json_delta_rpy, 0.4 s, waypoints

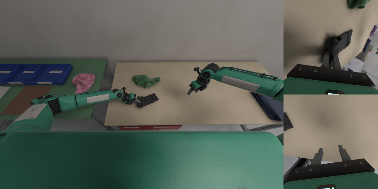R 522 -382 960, 0 1 -100, 35 -94 0, 54. L 507 28 824, 4 -72 -69, 5 -69 72, 12. Base. Head 0 57. Camera 125 -1 1548, 54 0 -84, 0 -100 0

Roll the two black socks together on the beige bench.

{"right": {"position": {"x": 0.1, "y": 0.0, "z": 0.0}}, "left": {"position": {"x": 0.1, "y": -2.6, "z": 10.5}, "rotation": {"roll": 10.1, "pitch": 0.6, "yaw": 0.8}, "grip": 0.06}, "base": {"forward": 0.0, "left": 0.5, "turn_left": 0.0}, "head": {"pan": 0.1, "tilt": 0.0}}
